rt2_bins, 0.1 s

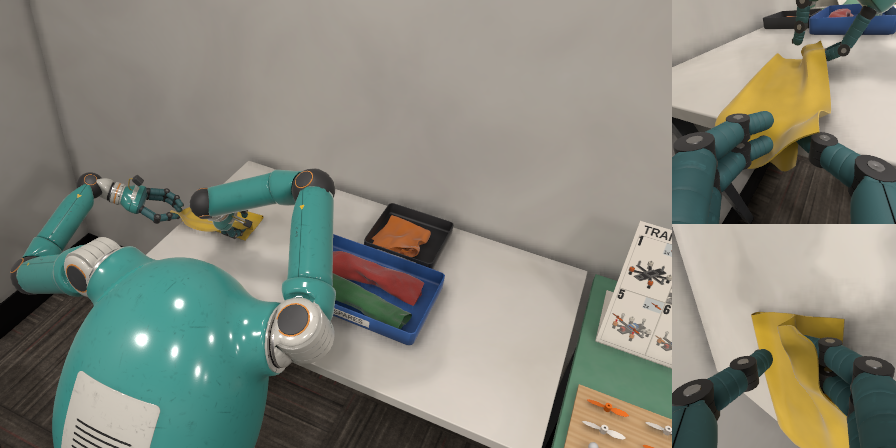R 520 166 40, 69 3 -73, -73 4 -68, 18, tips 0 -18 146, 12 17 147, -12 17 146. L 487 359 24, 38 -87 -31, -92 -35 -14, 17, tips 0 18 145, 12 -17 147, -12 -16 147. Base. Camera -632 -590 1163, 71 29 -64, 42 -91 5

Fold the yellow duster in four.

0 125 128 128 128 128 128 219 128 128 128 128 128 128 128 128 128 125 128 128 127 130 129 219 128 128 128 128 128 128 128 128 128 128 128 128
